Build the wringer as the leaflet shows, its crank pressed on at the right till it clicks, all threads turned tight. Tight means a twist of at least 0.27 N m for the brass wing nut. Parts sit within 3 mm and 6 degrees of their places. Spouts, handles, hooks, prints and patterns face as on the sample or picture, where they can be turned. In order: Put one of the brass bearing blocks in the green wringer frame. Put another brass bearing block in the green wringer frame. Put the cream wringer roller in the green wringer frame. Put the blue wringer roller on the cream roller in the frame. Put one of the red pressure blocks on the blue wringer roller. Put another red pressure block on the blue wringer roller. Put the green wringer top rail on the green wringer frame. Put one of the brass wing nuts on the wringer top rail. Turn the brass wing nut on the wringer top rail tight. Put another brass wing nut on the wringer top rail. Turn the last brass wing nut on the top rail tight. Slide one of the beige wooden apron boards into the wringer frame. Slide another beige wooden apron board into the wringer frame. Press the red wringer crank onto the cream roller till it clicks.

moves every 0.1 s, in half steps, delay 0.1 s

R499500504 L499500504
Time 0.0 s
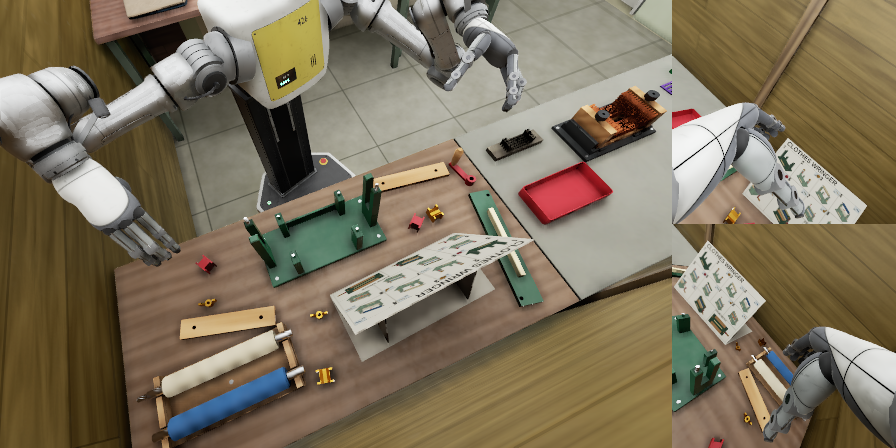C564 R414624308500600500567500426104t509490633i525612635m507613635r489613631e340633359 L568616374462538416408494539104t509510633i525388635m507387635r489387631e582674466

R501494504 L501496504
R501480504e501474497 L501482504e501478496
R501464504e501458497 L501464504e501460496
R499452504e502448499 L499452504e501448496
R497456505e502450499 L499456504e501450497
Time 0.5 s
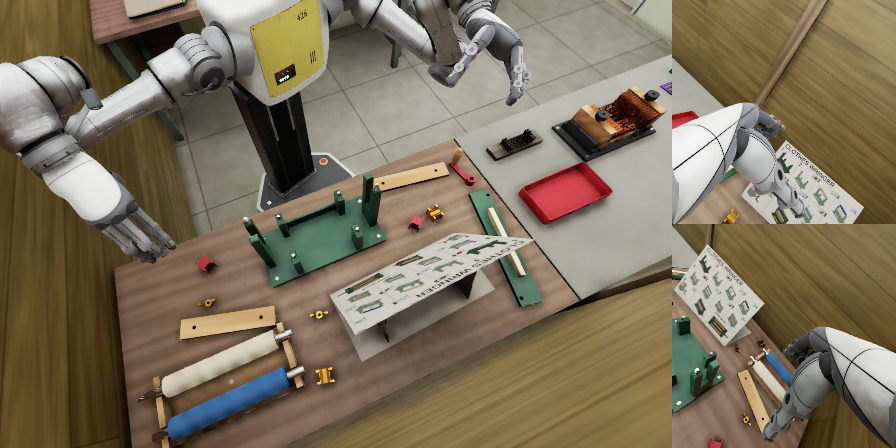C564 R415619308500600500567500426104t509490633i525612635m507613635r489613631e340629359 L569610374462538416408494539104t509510633i525388635m507387635r489387631e583670465

R499464503e500456500 L499466503e498460501
R501482502 L501482502e498476501
hold
hold
hold
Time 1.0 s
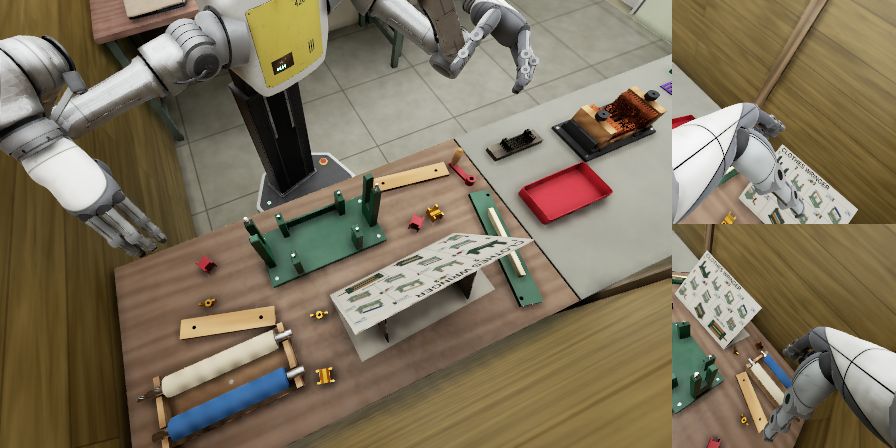C564 R414613308500600500567500426104t509490633i525612635m507613635r489613631e340622359 L568604374462539416408494539104t509510633i525388635m507387635r489387631e582663466

L499500504
hold
B501500493
B502501478
B503501460
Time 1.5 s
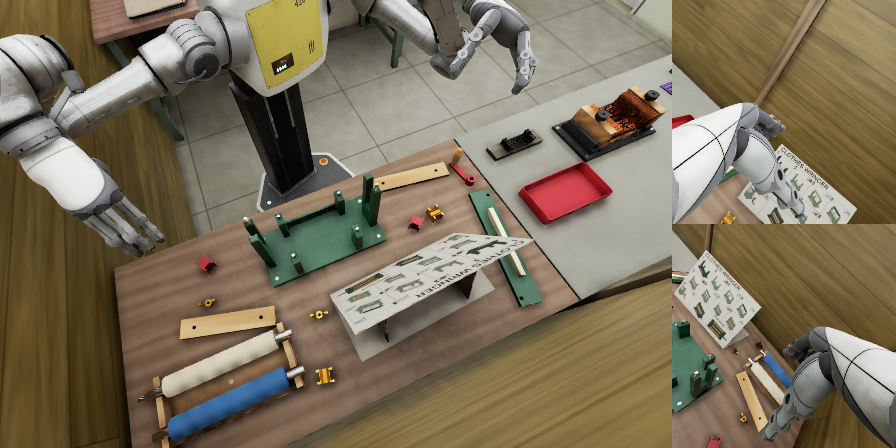C564 R413613308500600500566500425104t509490633i525612635m507613635r489613631e340622360 L567604373461538416409494540104t509510633i525388635m507387635r489387631e582663465

B504501445
B506501435
B506502431
B506502433
B505502441
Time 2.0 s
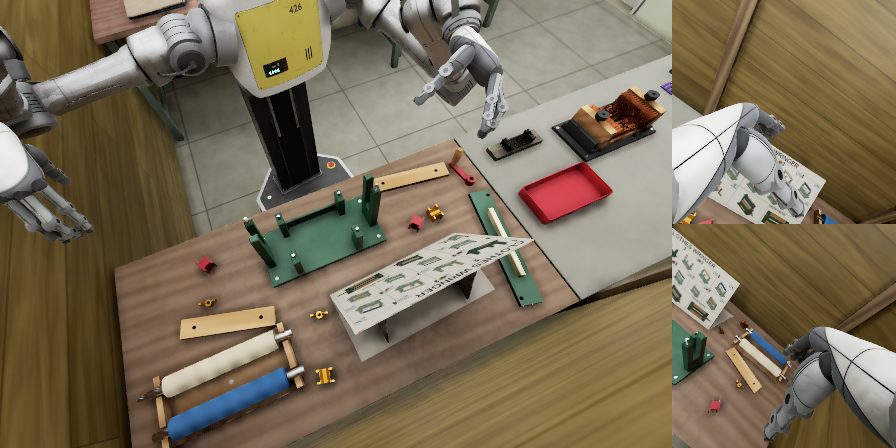C564 R380613317500600500549500413104t509490633i525612635m507613635r489613631e322622381 L545604348444539427419494558104t509510633i525388635m507387635r489387631e580663437

B504501453
B502501470
hold
hold
hold
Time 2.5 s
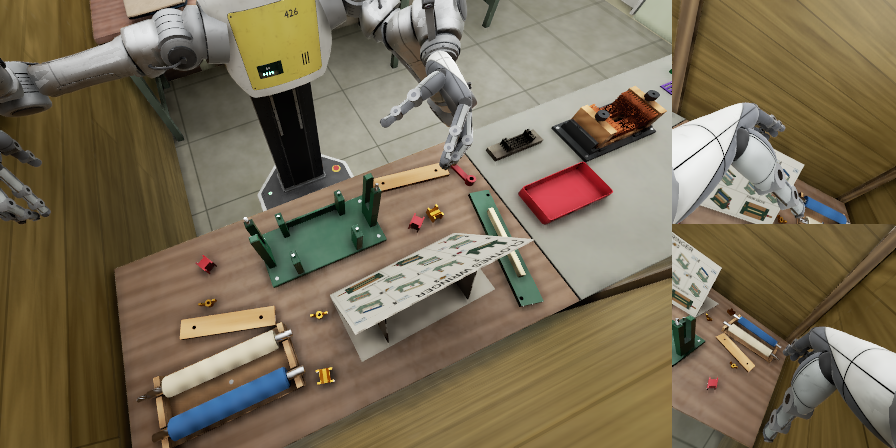C564 R364613325500600500539500408104t509490633i525612635m507613635r489613631e311622398 L531604336436539433426494567104t509510633i525388635m507387635r489387631e575663418

hold
hold
hold
hold
R506500500
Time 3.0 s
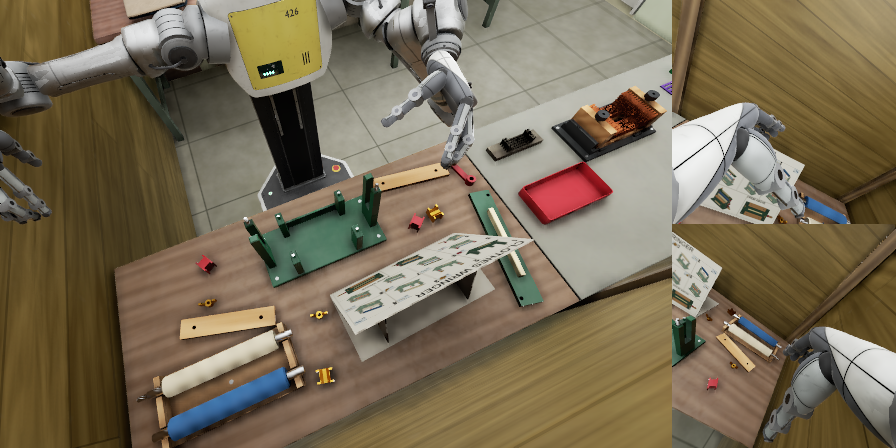C564 R364613325500600500539500408104t509490633i525612635m507613635r489613631e311622398 L531604336436539433426494567104t509510633i525388635m507387635r489387631e575663418

R512502492497500499500
R515504482497500497500
R519508475494500496500
R525510468494500496500
R532512462492498494500
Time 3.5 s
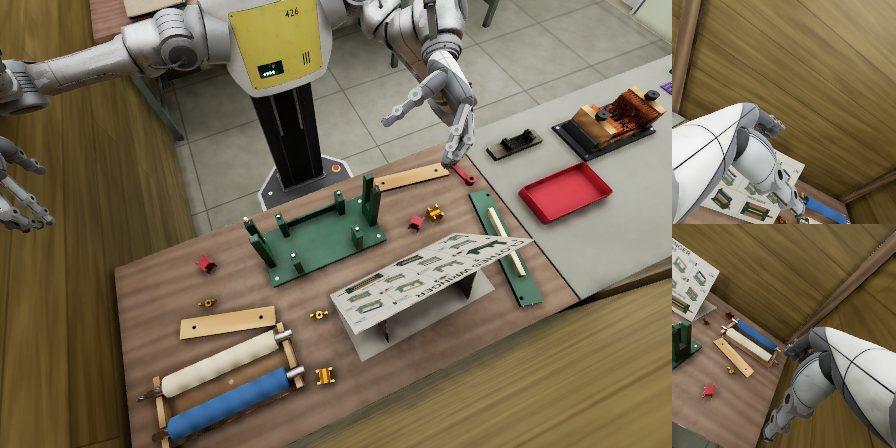C564 R367614320502600498539497408104t509490633i525612635m507613635r489613631e312620397 L531604336436539433426494567104t509510633i525388635m507387635r489387631e575663418

R536514457489498493500
R538516450489498491500
R539520445487498492500e509484482
R542524442485498492500e510486480
R543526439483498493500
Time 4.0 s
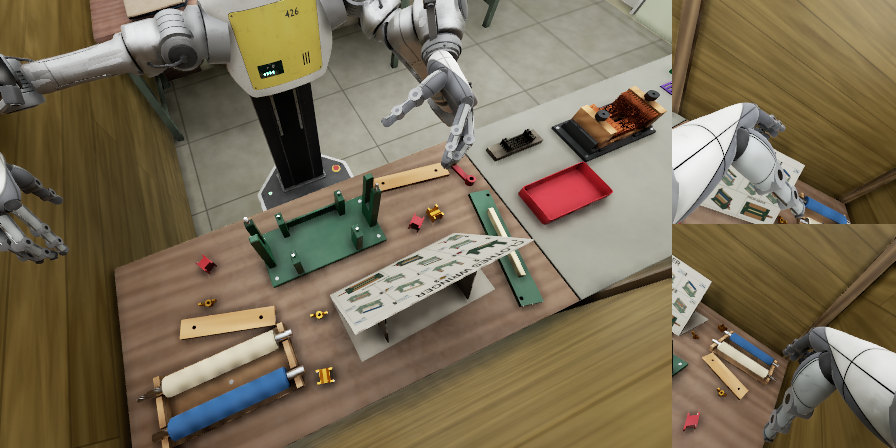C564 R377618306508599490540488409104t509490633i525612635m507613635r489613631e313617394 L531604336436539433426494567104t509510633i525388635m507387635r489387631e575663418

R543530439482496491500
R543534439482494491500
R541538440480494492500e508476487
R538540443479492492500e509470489
R534544449479490492500e509474489
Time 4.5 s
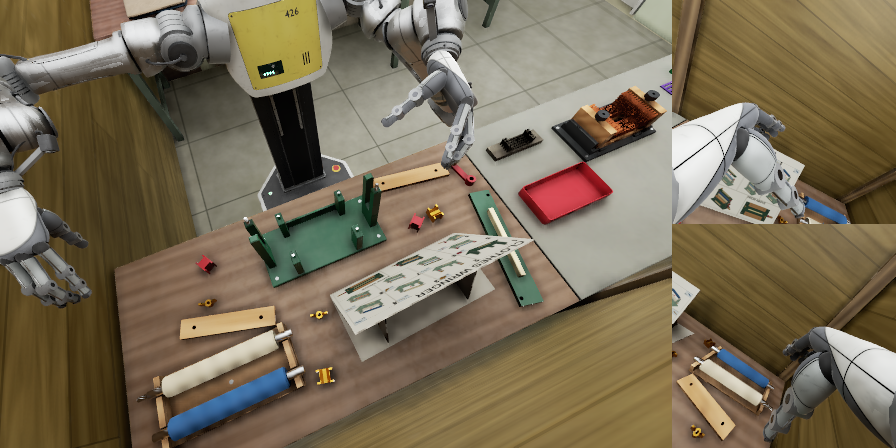C564 R388626289514596477543473414104t509490633i525612635m507613635r489613631e315612390 L531604336436539433426494567104t509510633i525388635m507387635r489387631e575663418

R527548455479488492500e508476491
R522552463479486494500e506476494
R515556474479482494500e507472496
R515540482469472502500e507474496
R532496489444456521500e508486491
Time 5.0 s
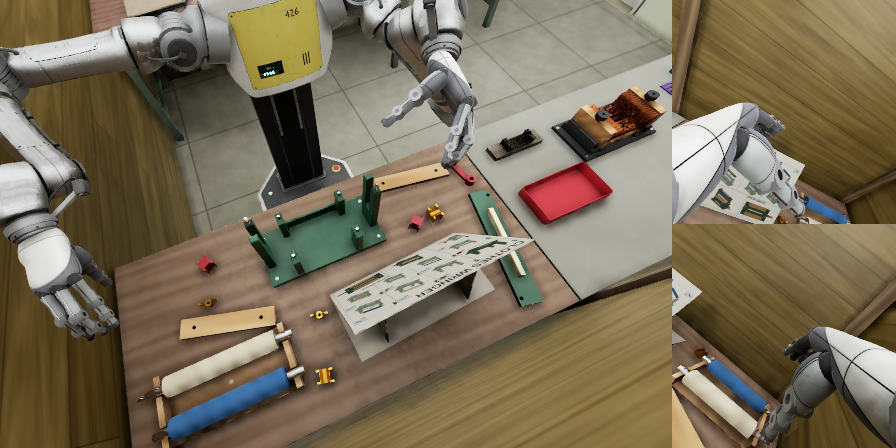C564 R394639278523590463552456427104t509490633i525612635m507613635r489613631e317604388 L531604336436539433426494567104t509510633i525388635m507387635r489387631e575663418

R556448498421444541500e506502487
R576426515409438551500e509506482
R589430534406436554500e507508483
R593446552405432557500e510506480
R593464566407432558500e510506480
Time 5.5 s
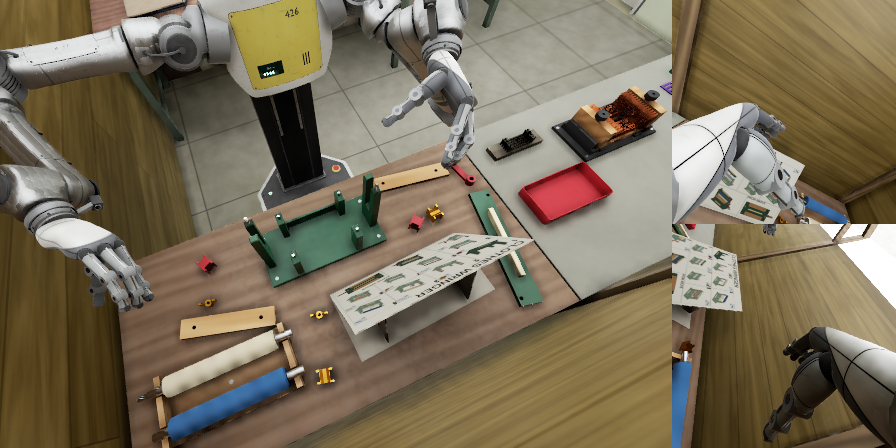C564 R411624278524555420591459499104t509490633i525612635m507613635r489613631e319604385 L531604336436538433426494567104t509510633i525388635m507387635r489387631e575663418

R590486580411430561500e512502479
R584508588411428563500e512502479
R573530594414426564500e512500479
R560550594418426565500e515502476
R544568589423428565500e515502476
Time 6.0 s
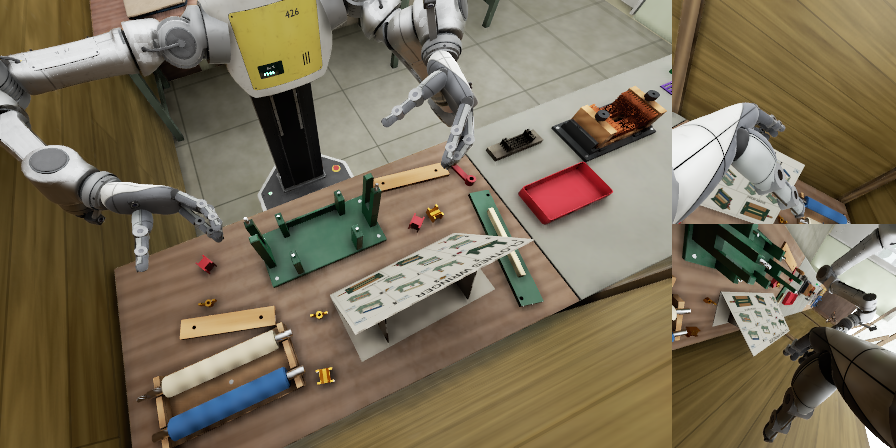C564 R433623299559511420573535559104t509490633i525612635m507613635r489613631e321604381 L531604336436539433426494567104t509510633i525388635m507387635r489387631e575663418

R526584578428428568500e513500477
R507594565432430569500e515498476
R490600552435432570500e517500475
R478596537439434571500e518500473
R475582519443436569500e521498468
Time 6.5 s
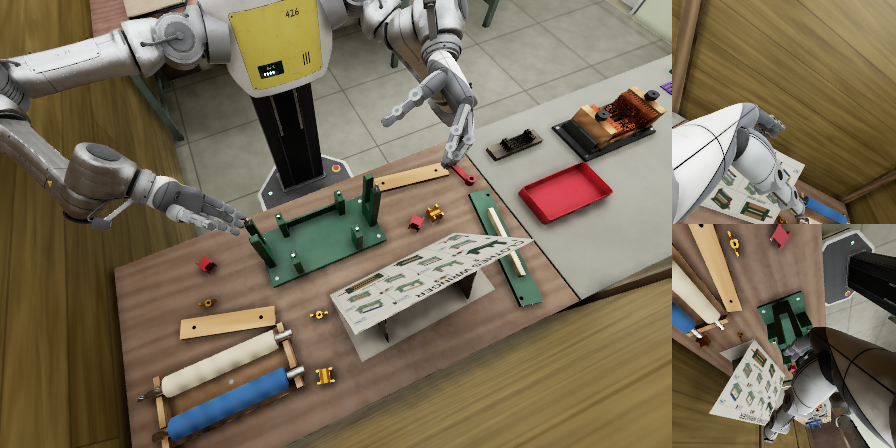C564 R437646317590519461498592539104t509490633i525612635m506613635r489613631e324604377 L531604336436539433426494567104t509510633i525388635m507387635r489387631e575663418

R477562501444440567500e527498462
R478544484445444564500e529494461
R475530470447450564500e535492459
R472516459450458561500e532488464
R470504449452464560500e536486463
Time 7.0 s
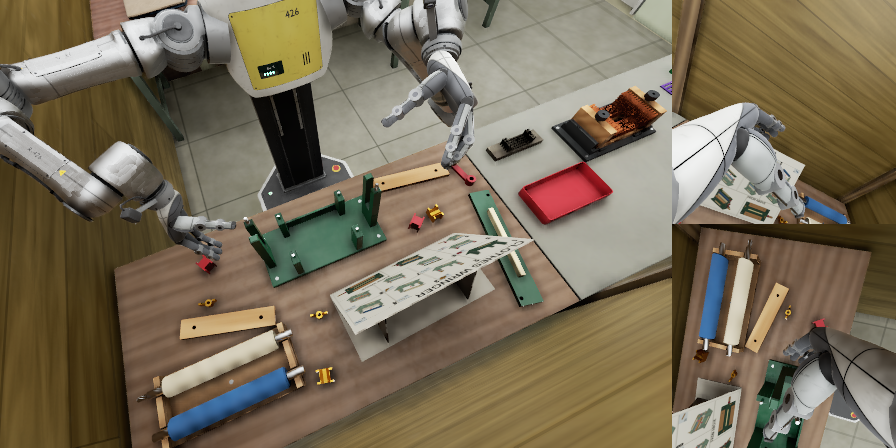C564 R430661315581558487441578479104t509490633i525612635m506613635r489613631e330602370 L531604336436539433426494567104t509510633i525388635m507387635r489387631e575663418

R469492445456468557500e534484468
R469482443459474554500e532484470
R465478444462480552500e526482477
R460478450468484550500e523486480
R458478455471488547500e518486486
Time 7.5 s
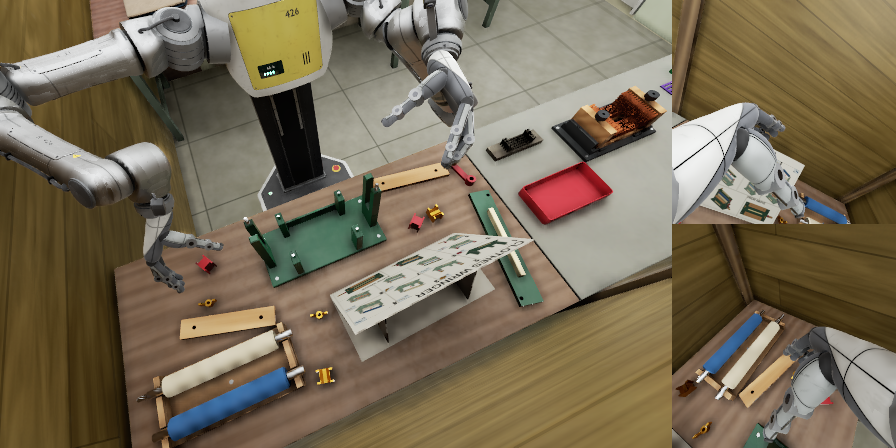C564 R419659300550584478424530442104t509490633i525612635m506613635r489613631e336598364 L531604336436539433426494567104t509510633i525388635m507387635r489387631e575662418

R460478463476492542500
R466476467480494534500
R472478473482496529500
R479480480487498523500
R484484489489500518500
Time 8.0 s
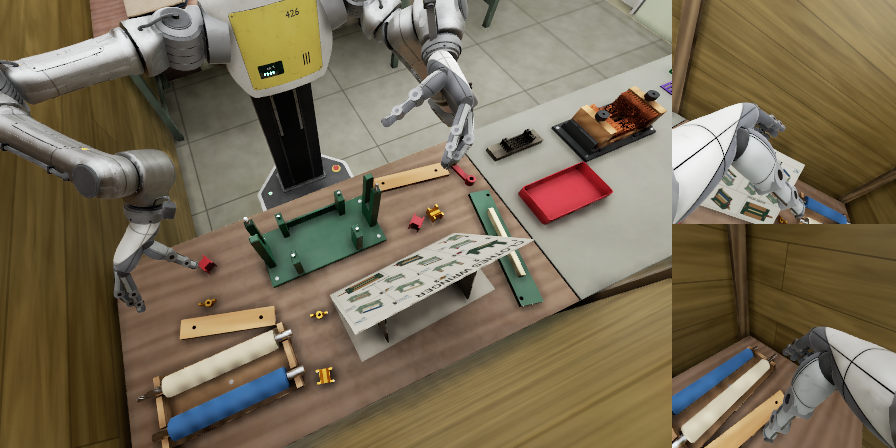C564 R409655290525591466424496435104t509490633i525612635m506613635r489613631e339595362 L531604336436539433426494567104t509510633i525388635m507387635r489387631e575663418

R489490493494500513500
hold
R500498500499500503500
hold
hold
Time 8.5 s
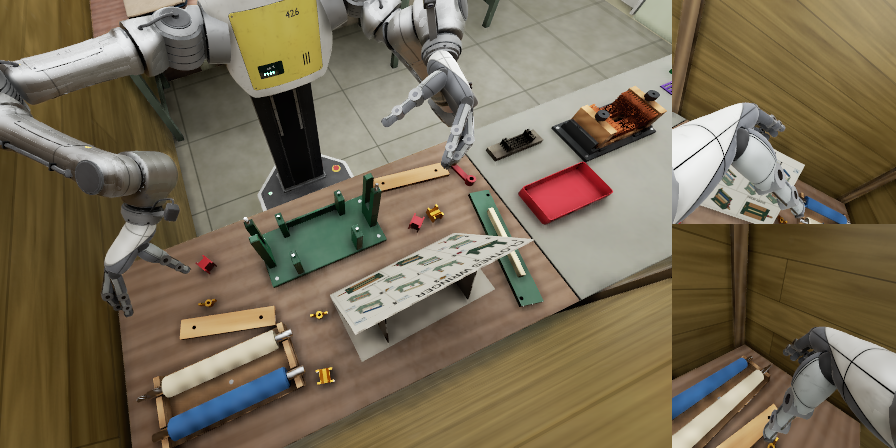C564 R405652287516591461426486435104t509490633i525612635m506613635r489613631e340595361 L531604336436539433426494567104t509510633i525388635m507387635r489387631e575663418

hold
hold
hold
R502500506
R503500508
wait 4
L500496500496500495500
L499486496492500488500
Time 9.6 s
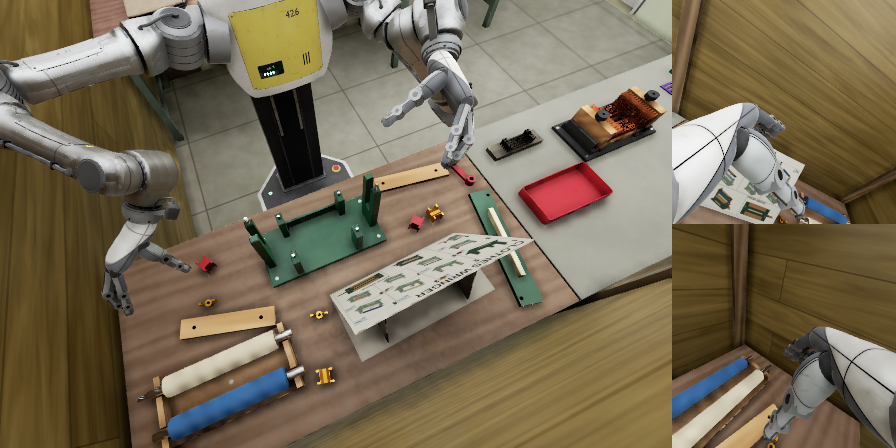C564 R406652288516591461426486435104t509490633i525612635m506613635r489613631e340595361 L531604336436539433426494567104t509510633i525388635m507387635r489387631e575663418

L497472491486500477500
L493460485479502467500e516464492
L489448480472502454500e521454493
L483436480464500442500e520446491
L479426480460498429500e522438491
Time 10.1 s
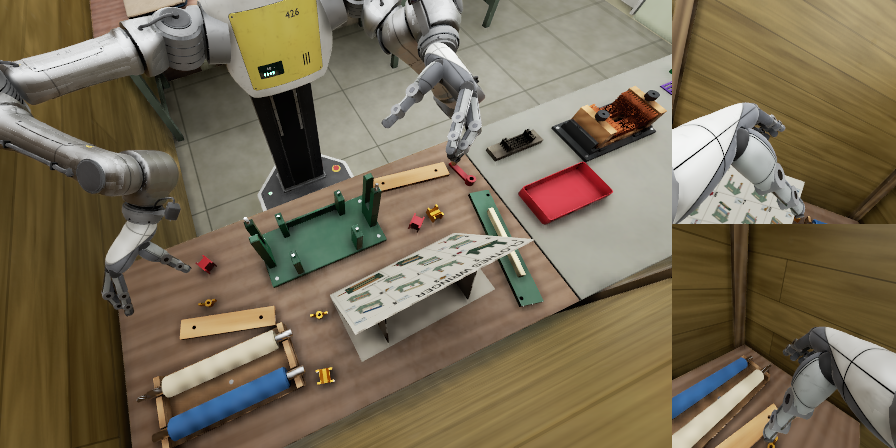C564 R406652288516591461426486435104t509490633i525612635m506613635r489613631e340595361 L530596332445543428429521567104t509510633i525388635m507387635r489387631e578656416

L471420482455498416500e525430492
L462416487451498402500e526422496
L451416493447494389500e530416503
L443422500444490375500e527408506
L432432505442488361500e527404512
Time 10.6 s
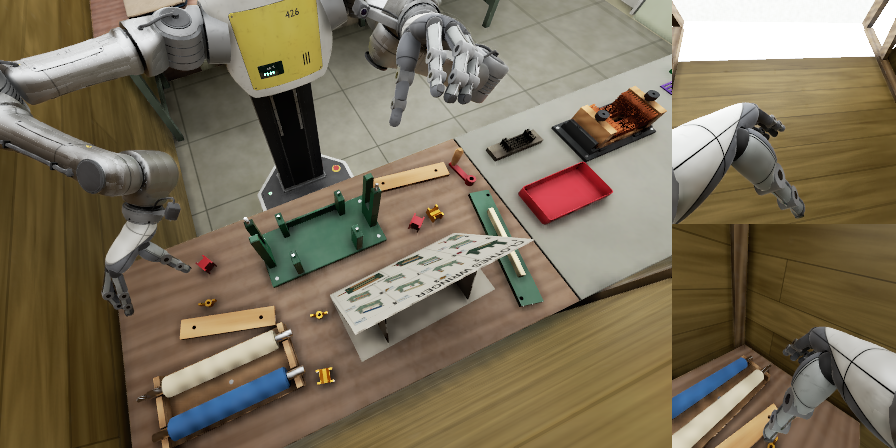C564 R406652288516591461426486435104t509490633i525612635m506613635r489613631e340595361 L523576327482540410473586543104t509510633i525388635m506387635r489387631e584637415

L425454510439484347500e527398518
Re504496499 L425480510440480337500e528394527
L431512508439476326500e526392540
L442544504438474318500e521392546
L463578497440474311500e514394550
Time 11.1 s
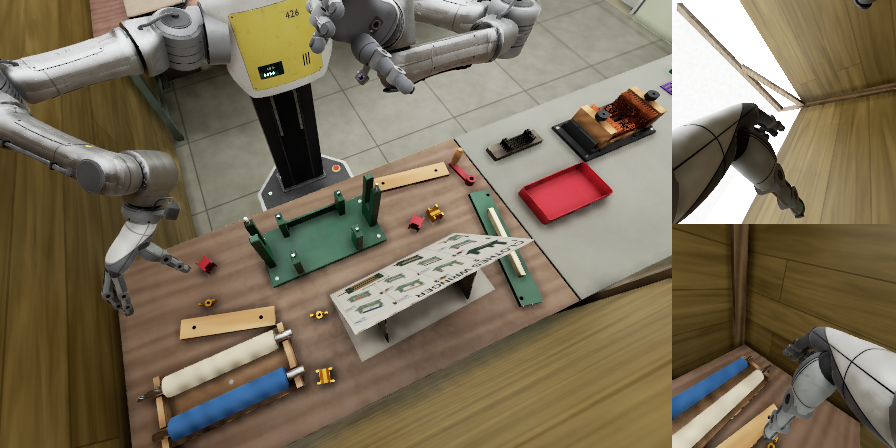C564 R406652288516591461426486435104t509490633i525612635m506613635r489613631e340594361 L506563328518480404585552505104t509510633i525388635m506387635r489387631e591610421

L486600490444478306500e506394551
L510614484453484307500e496396546
L532620483468492319500e487404538
L550616486489498337500e479412526
L568604490506496357500e472418518
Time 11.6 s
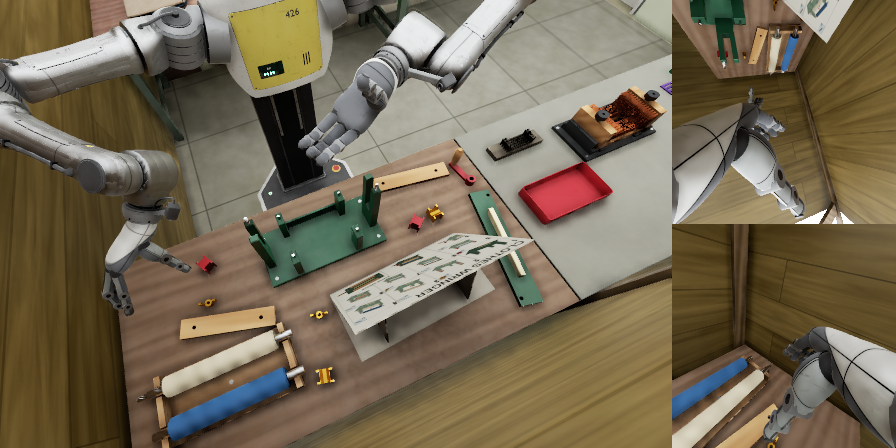C564 R406652288516591461426486435104t509490633i525612635m506613635r489613631e340594361 L501587326456450426547416529104t509510633i525388635m506387635r489387631e592583433

L575594505523496377500e465424509
L585584521534494392500e462428506
L592568537541490407500e460432505
L597552550545488418500e460434505
L598536562545484426500e458440506
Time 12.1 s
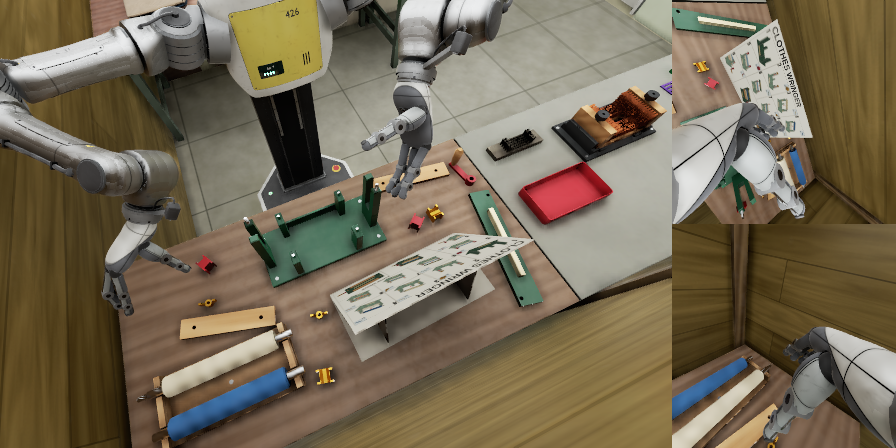C564 R406652288516591461426486435104t509490633i525612635m506613635r489613631e340594361 L522613327441526423447417513104t509510633i525388635m506387635r489387631e584564438

L598518569545482433500e458444506
L594502574543482439500e460450507
L588488574542482448500e463454508
L578480576538482456500e465460509
L567474570534482462500e469464508
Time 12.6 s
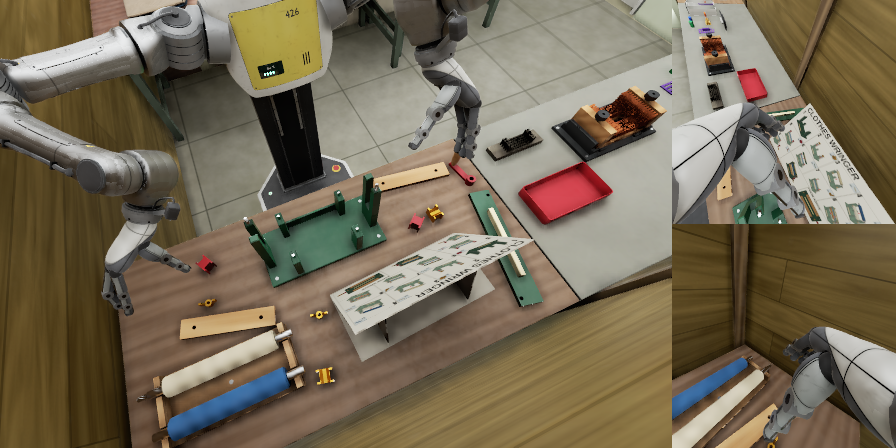C564 R406652288516591461426486435104t509490633i525612635m506613635r489613631e340594361 L549618344482576437410461479104t509510633i525388635m506387635r489387631e576551443

L555472566529482467500e472470505
L542474558525484473500e475474502
L531478549520488479500e479482501
L521482537516490484500e483486499
L513490525511492490500e487490498
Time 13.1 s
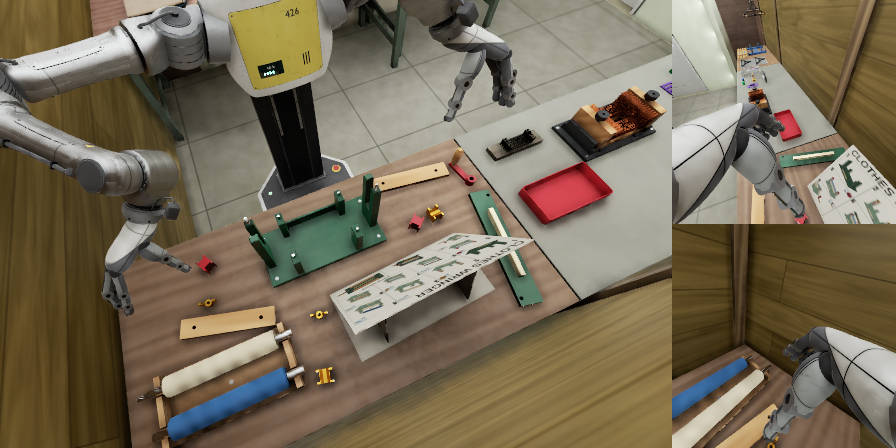C564 R406652288516591461426486435104t509490633i525612635m506613635r489613631e340594361 L565611360512589456408494461104t509510633i525388635m506387635r489387631e570543447

L506496513
L502502506
hold
hold
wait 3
L500504506
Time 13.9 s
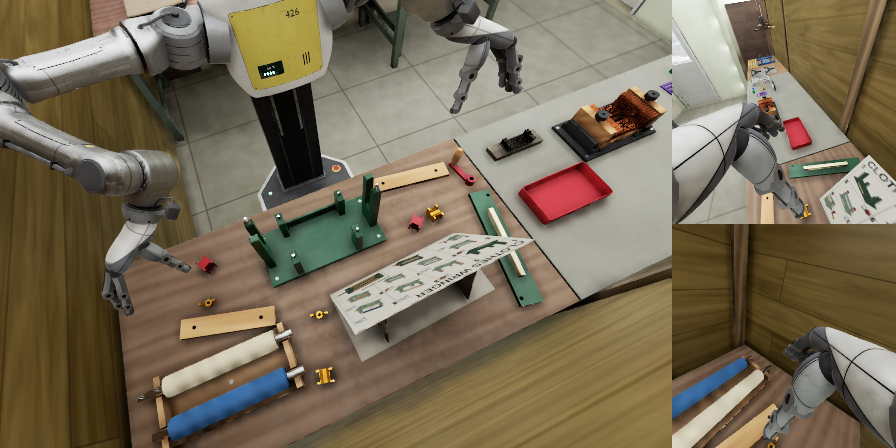C564 R406652288516591461426486435104t509490633i525612635m506613635r489613631e340594361 L567609364518591462409500458104t509510633i525388635m506387635r489387631e569542447

hold
hold
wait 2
Lr500507501
Lr499535497
Li501500500r499564471
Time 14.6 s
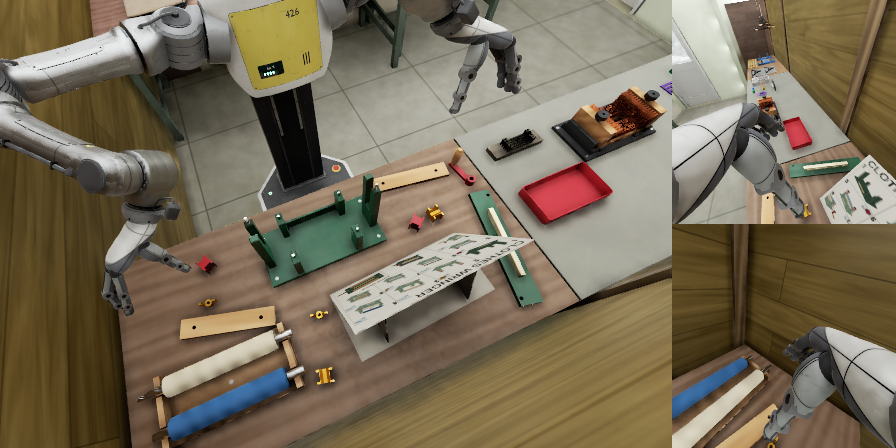C564 R406652288516591461426486435104t509490633i525612635m506613635r489613631e340594361 L567610364518591462409500458104t509510633i525388635m506387635r489393632e569542447

Lr500557450
Lr500528448
hold
Lr501499490
Lr501499497
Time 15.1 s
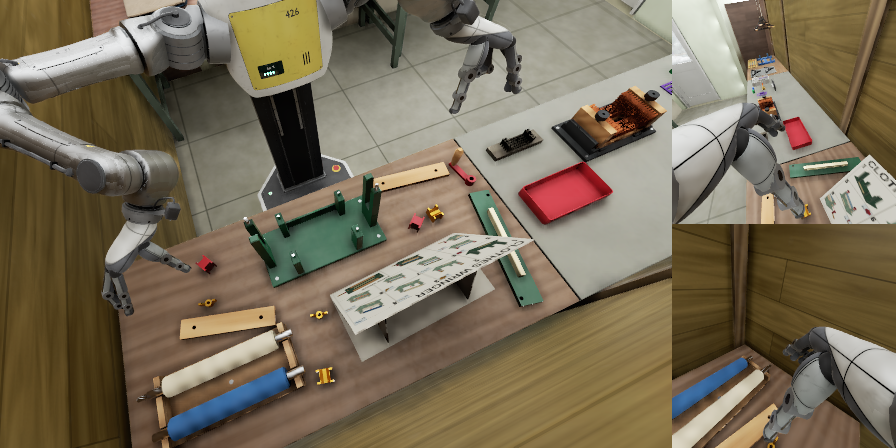C564 R406652288516591461426486435104t509490633i525612635m506613635r489613631e340594361 L567610364518591462409500458104t509510633i526388635m506387635r489457573e569542447

hold
Rr500493501 Lr500500499
Rr499465497
Ri501500500r499436471
Rr500443450
Rr500472448
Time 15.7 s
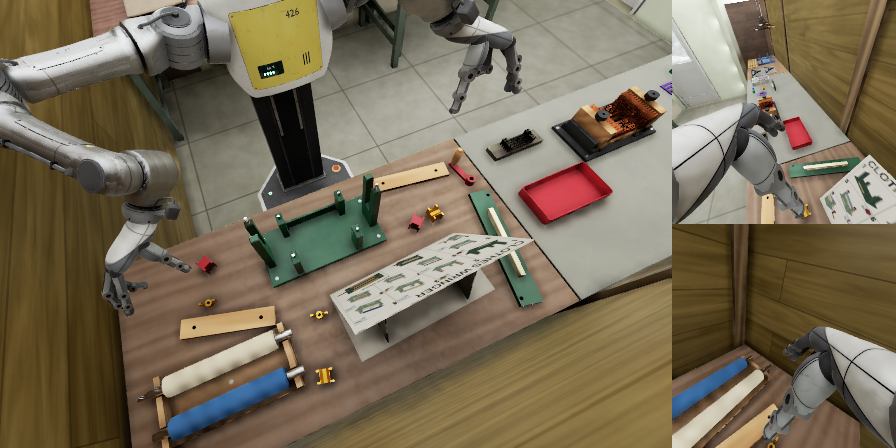C564 R406652288516591461426486435104t509490633i525612635m506613635r489571624e340594361 L567610364518591462409500458104t509510633i526388635m506387635r489456571e569542447

hold
Rr501501490
Rr501501497
R506504500500498500500t501505501i500496501m500497500 L501508504t501495501i500504501m500503500
R515512493499496503500t501508501i500493501m500493500r500500499 L501524504502500499500t501492501i500507501m500507500
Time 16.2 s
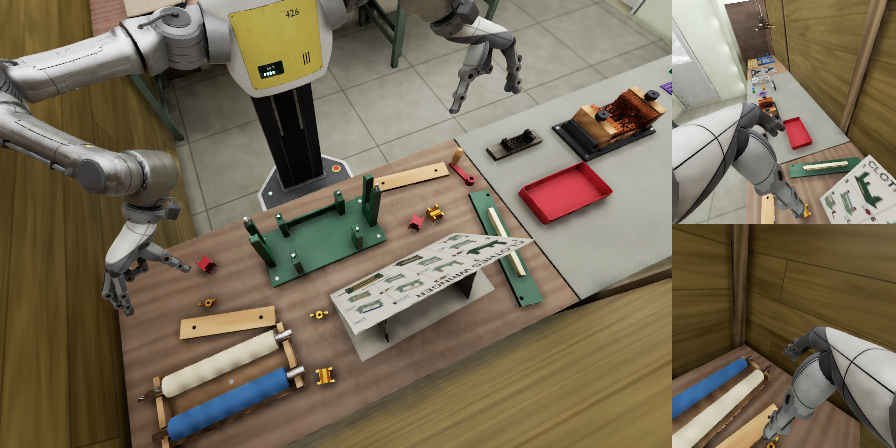C564 R406652288516591461426486435104t509490633i526612635m506613635r489544572e340594361 L567610364518591462409500458104t509510633i526388635m506387635r489456571e569542447

R530524484501490508500t502510500i500491500m500491500 L501546504t502490500i500509500m500509500
R549538471500484513500t502510500i500491500m500490500 L501572502t502490500i500510500m500510500
R562548458499480515500t502510500i500490499m500490500 L503594501t502490500i500510500m500510500
R568556450495476516500t502510500i500490500m500489500 L503606503t502490500i500510500m500511500e504528454
R569560446493472517500t502510500i500490500m500489500 L501608504t502490500i500510500m500511500
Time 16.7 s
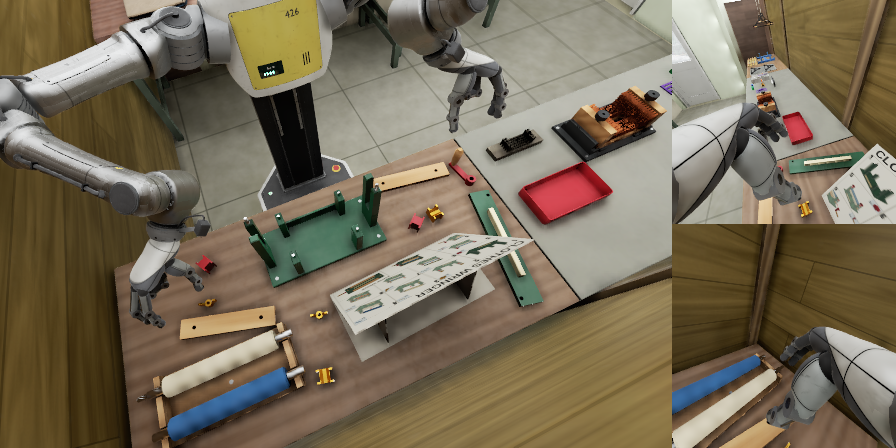C564 R414659282513592463434480427078t511505634i526598636m506599635r489543571e347598353 L567623364518591462409501458078t511495634i526402636m506401635r489456571e570546441

R566564445490470516500t502510500i500490500m500489500 L499608504t502490500i500510500m500511500
R565564443490470514500t500503500i500499500m500494500 L500608506t500497500i500505500m500506500
R567562440491470511500t500509499i500496499m500496499r500500499 L499610504t500491499i500504499m500504499r500500499
R568562444494468508500t500499500i500499500m500499500r501500500 L501610504t500501500m500501500r500501500e497548440
R571560447498468507500t500501500i500495500m500497500r500500501 L501610504t500499500i500503500m500503500r500500501
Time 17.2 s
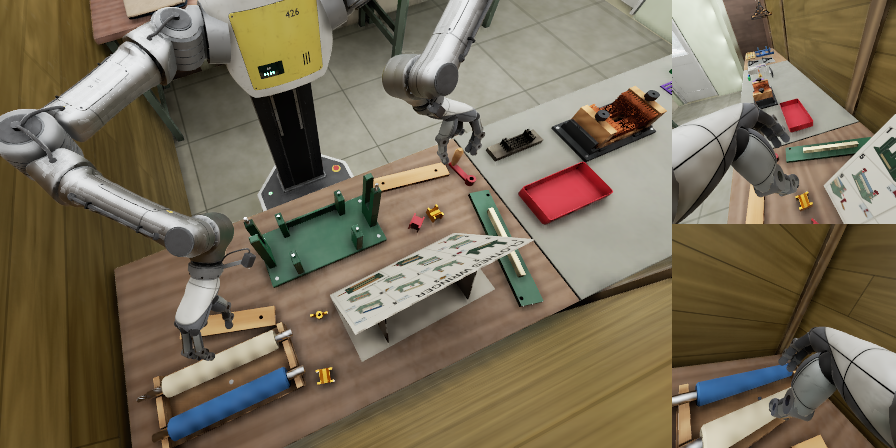C564 R433677265511591461460468414050t513519634i526586635m506585635r489543571e362608343 L567654364518591462409501458050t513481634i526416635m506415635r489457571e572556428

R574558450504466505500t500506500m500497500r499500500 L499610504t500494500i500503500r500499500
R580554455508466504500t502523496i499490499m500490498r500500497 L499610504t502478496i499510499m500509498r500500497e510576446
R586552459513468502500t500500501i500499500m500499500r500500499 L501610504t500500501i500500501m500501500r500500499e519588454
R592550466517470501500t499492501r500500501 L501610504t499507501i500497501r500500501
R596544471521470501500 L501606504
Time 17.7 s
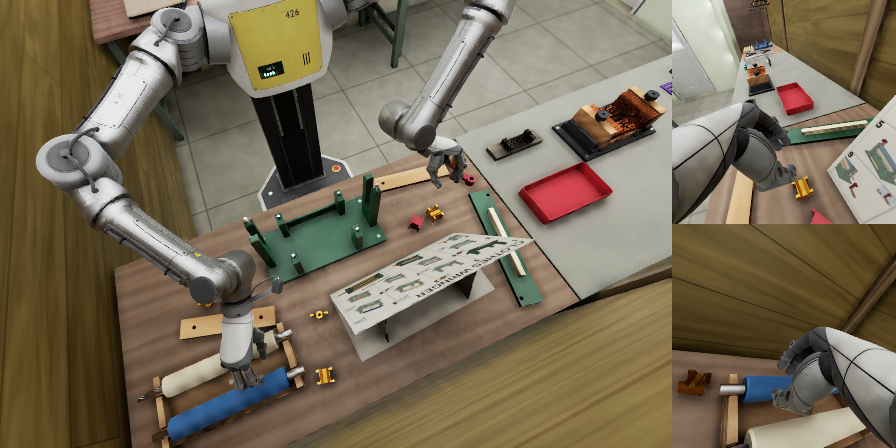C564 R451691254515594470485473405031t515531633i525578635m506578634r489543570e378618337 L567679364518591463409501458032t515470633i525422635m506421634r489457570e573573414

R597540476523470501500r500500501 L501600502r500500501
R597536481523474501500t500499500 L499586503
R592532485521476501500 L499562504498500501500
R577526491519480500500 L501536504
R556518496513486500500 L501516504
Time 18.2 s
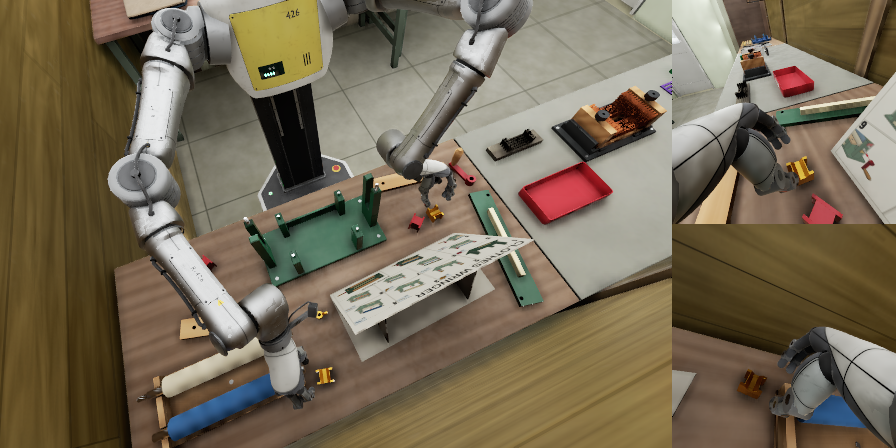C564 R477702248517598497511495401046t513519634i526582635m506582635r489543571e403628334 L567703364518591462409500458046t514480634i525418636m506418635r489456571e572592404

R534510499506492500500 L499508504
R515504501
R503502501499500498500
R499500503499500498500
hold
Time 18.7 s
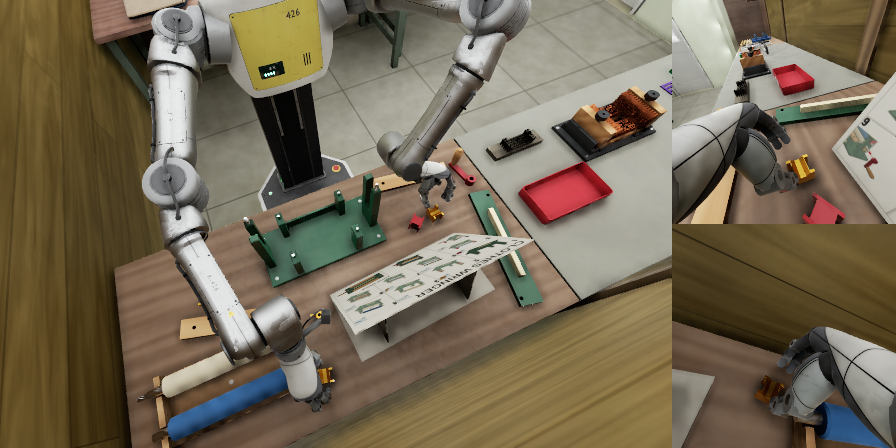C564 R484704247517598503516500401046t513519634i526582635m506582635r489543571e415634335 L567705365518591462409500458046t514480634i525418636m506418635r489456571e572593404

hold
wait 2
R497498505 L498500501
R496498506
hold
L501500502
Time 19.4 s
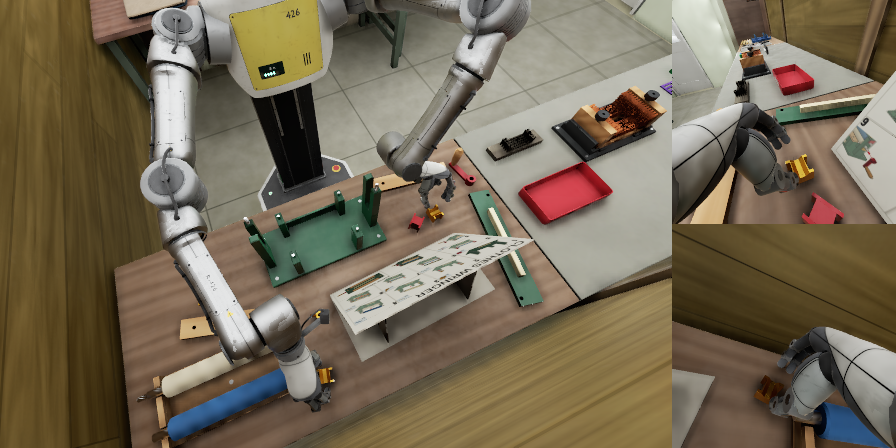C564 R483704248517598503516500401047t513519634i526582635m506582635r489543571e414634335 L567705364518591462409500458046t514480634i525418636m506418635r489456571e572593404

R499500504
hold
L500506500
L501516496
L503526491
L506536485
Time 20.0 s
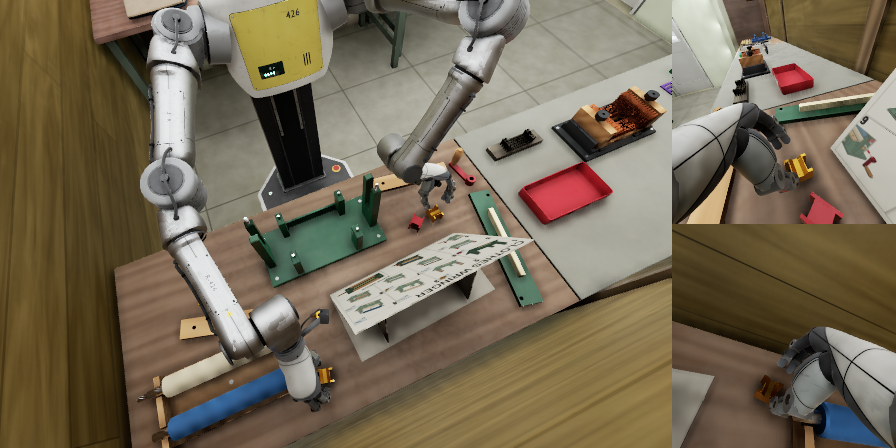C564 R483704248517598503516500401047t513519634i526582635m506582635r489543571e414634335 L567706364518591462409500457046t514480634i525418636m506418635r489456571e572594403

L506538485
L504534488
L502524493
L501512497
hold
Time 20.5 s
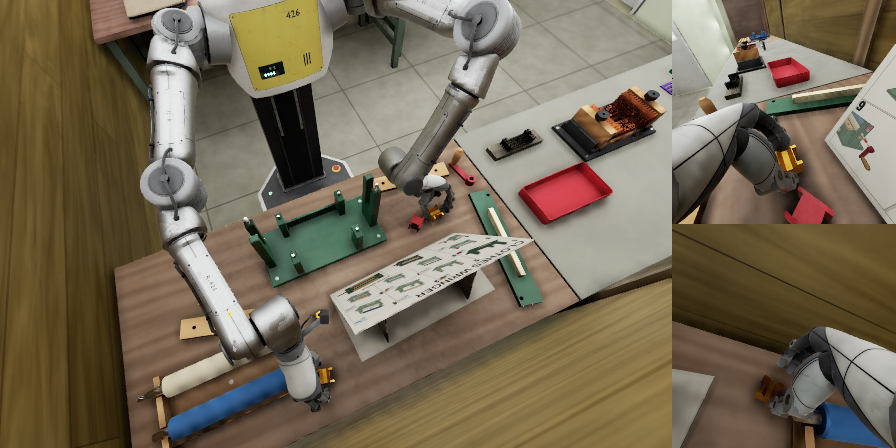C564 R483704248517598503516500401047t513519634i526582635m506582635r489543571e414634335 L568714360518591462409500458046t514480634i525418636m506418635r489456571e571601401

hold
Lt501496500i500505499m500503500
Lt501494500i500507499m500504500
Li500506500m500504500
Lt500501500i500504500m500504500
Li500504500m500504500
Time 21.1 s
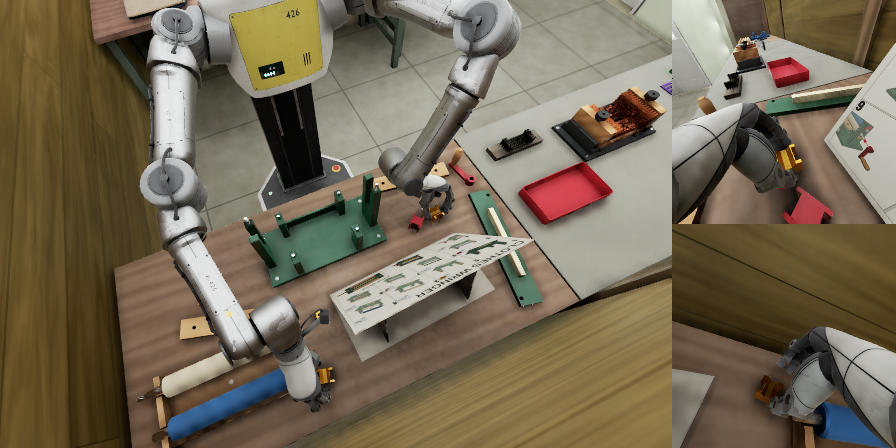C564 R483704248517598503516500401047t513519634i526582635m506582635r489543571e414634335 L569714360518591462409500458036t514475634i525424635m506422635r489456571e571602401

Li500505500m501504500
Li500504500m501504500
Li500505500m500504500
Li500505500m500504500
Li500505500m500504500
